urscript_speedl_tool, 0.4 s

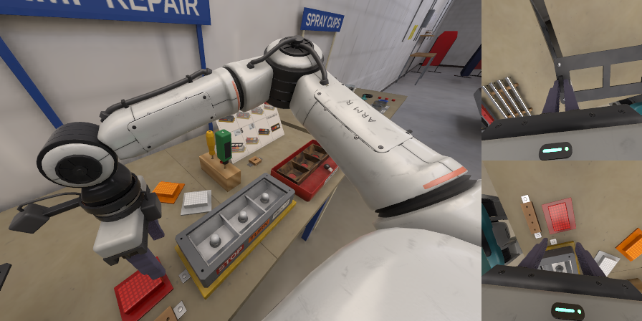R -180 367 156, 1 100 1, -38 0 93, 72. L -635 269 -131, 0 100 0, 85 0 53, 11. Base. Camera 474, 0 61 80, 100 0 0

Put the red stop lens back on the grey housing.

speedl(in_tool([0.126, -0.029, 0.074, 0.01, 0.03, -0.68]), a=5) # right
rq_move(111) # right
speedl(in_tool([0.000, 0.000, 0.000, 0.00, 0.00, 0.00]), a=5) # left
rq_move(255) # left
set_base([0.000, 0.000, 0.000])
